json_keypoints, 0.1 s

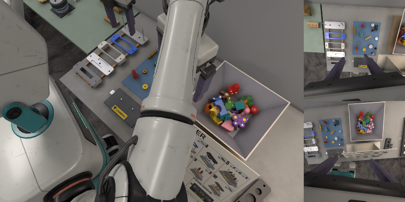R 427 -110 455, 0 0 -100, 0 -100 0, 128. L 441 259 328, -1 0 -100, 41 -91 0, 76. Base. Camera 235 -312 900, 19 38 -90, 83 -56 -7
{"right": {"points": [426.6, -110.6, 574.9, 426.7, -36.4, 455.0, 426.6, -184.4, 454.8]}, "left": {"points": [441.9, 259.4, 447.5, 461.1, 215.1, 327.6, 421.3, 302.9, 327.5]}, "base": [0.0, 0.0, 0.000]}

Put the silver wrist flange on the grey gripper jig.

{"right": {"points": [426.4, -110.4, 574.6, 426.5, -36.4, 454.6, 426.4, -184.4, 454.6]}, "left": {"points": [461.9, 291.8, 411.4, 489.8, 253.8, 291.5, 434.6, 329.4, 291.3]}, "base": [-0.3, 0.0, 0.000]}
